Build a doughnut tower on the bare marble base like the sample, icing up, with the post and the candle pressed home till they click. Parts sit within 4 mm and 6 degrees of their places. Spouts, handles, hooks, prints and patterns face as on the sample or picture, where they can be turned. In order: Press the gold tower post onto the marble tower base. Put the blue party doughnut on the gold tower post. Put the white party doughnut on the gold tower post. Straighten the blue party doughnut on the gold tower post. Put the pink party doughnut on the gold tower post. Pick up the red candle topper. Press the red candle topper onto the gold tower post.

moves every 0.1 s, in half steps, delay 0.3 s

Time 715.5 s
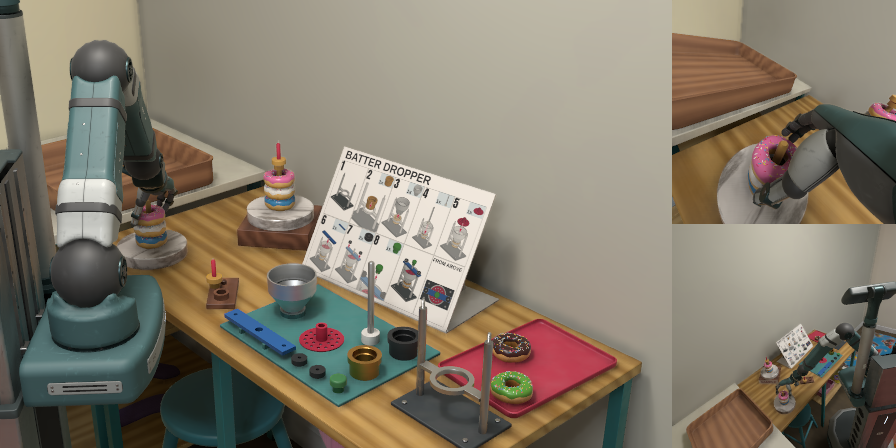C524 R393715742466591522546496588082t515498624i521595625m504595625e400606640

R531438464494496492500t500505500i500496500m500498500
R553456439492494487500t499500500i500499500
R566476425489494482500t500504500i500496500m500497500
R572488420487492481500m500496500
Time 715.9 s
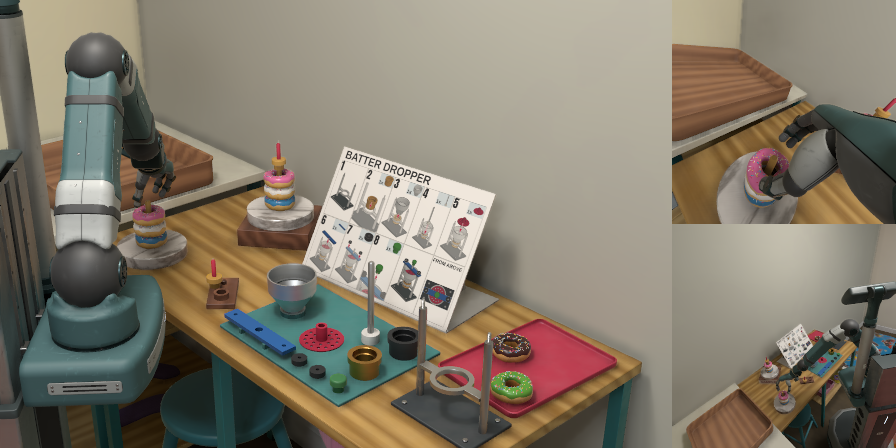C524 R394703740467592521546497589058t516510624i521583625m504585626e400601633

R574496419487492481500t500503500i500498500m500499500
R574500419490492480500t500499500i500499500
R574508419490490480500t500504500i500497500m500498500
R574516419490490480500t500501500i500501500m500498500
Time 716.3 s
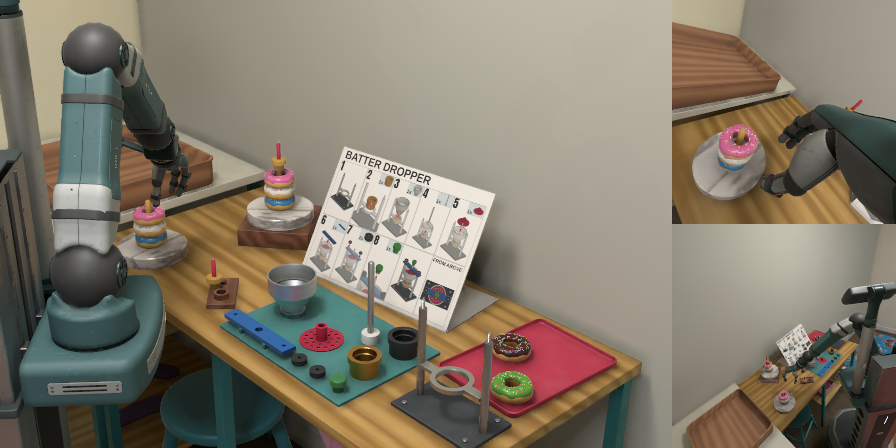C524 R408698725478597512541498591051t515514624i521580625m504581626e403595621

R573530423489492482500i500501500
R567544427491492482500t500499500
R554558444494494487500
R539564462495496490500
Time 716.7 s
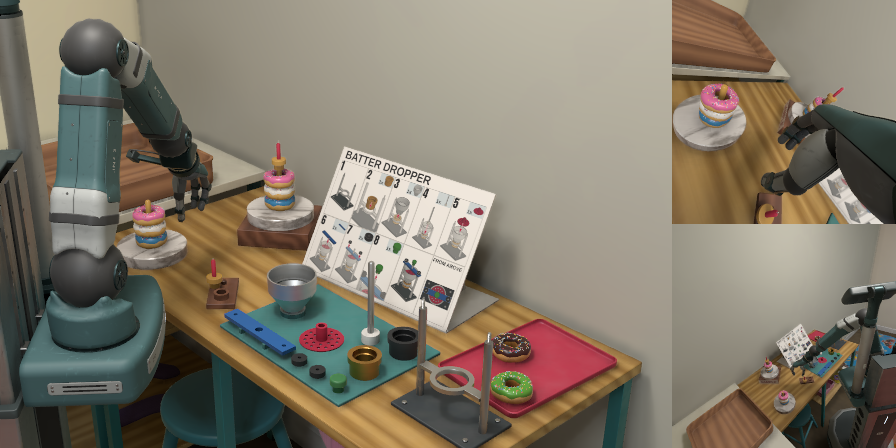C524 R424701706492600504535499594049t515515624i521579625m504580626e405591610

R524556478
R512542487
R506522494
hold
